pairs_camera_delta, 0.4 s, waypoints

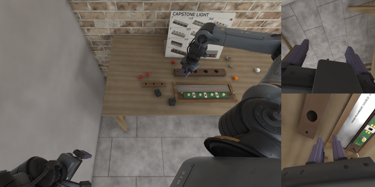R 285 -129 787, 0 45 89, 58 72 -37, 23. L -216 264 416, 0 45 89, 45 -80 40, 94. Base. Head -52 63. Camera 1567, 0 -45 -89

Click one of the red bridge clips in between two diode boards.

R: position x=-17 y=-66 z=+33 rotation rx=+0.3 ry=+12.4 rz=+23.6 | L: position x=+0 y=+0 z=+0 | base forward=+0 left=+0 turn_left=+0.0 | head pan=+0.1 tilt=+0.0
